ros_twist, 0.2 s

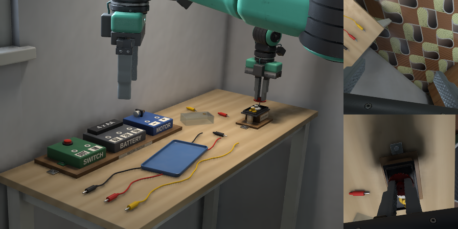R 266 -547 85, 0 0 -100, -83 55 0, 13. L 632 284 334, 0 0 -100, 0 100 0, 110. Base. Camera 554 1164 572, 0 -95 -31, -100 -2 5

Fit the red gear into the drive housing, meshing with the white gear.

right_twist: {linear: {x: -0.001, y: 0.001, z: -0.035}, angular: {x: 0.00, y: 0.00, z: 0.00}}
right_gripper: {position: 0.000}
left_twist: {linear: {x: 0.000, y: 0.000, z: 0.000}, angular: {x: 0.00, y: 0.00, z: 0.00}}
left_gripper: {position: 0.110}
cmd_vel: {linear: {x: 0.000, y: 0.000}, angular: {z: 0.00}}
